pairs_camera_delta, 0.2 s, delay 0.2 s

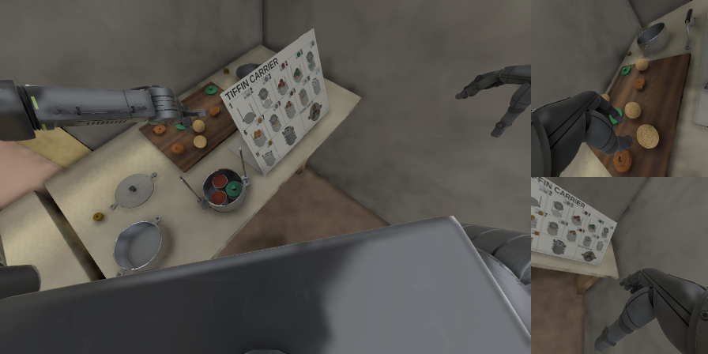R 412 -125 376, 0 46 89, -17 -88 45, 81, tips 13 -11 103, 18 89 104, 3 90 105, -11 90 102, -24 88 86. L -247 -164 641, 0 46 89, 25 86 -44, 13, tips 12 -21 104, 13 -58 105, 5 -36 62, -8 -34 56, -18 -33 50. Base. Camera 614, 0 -46 -89

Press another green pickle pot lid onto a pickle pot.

R: position x=+0 y=+0 z=+0 | L: position x=-69 y=-58 z=+74 rotation rx=+0.0 ry=-2.1 rz=-4.4 grip=+1 thumb thumb_x=+0 thumb_y=+0 thumb_z=+0 index index_x=+0 index_y=+0 index_z=+0 middle middle_x=+0 middle_y=+0 middle_z=+0 ring ring_x=+0 ring_y=+0 ring_z=+0 little little_x=+0 little_y=+0 little_z=+0 | base forward=+0 left=+0 turn_left=+0.0
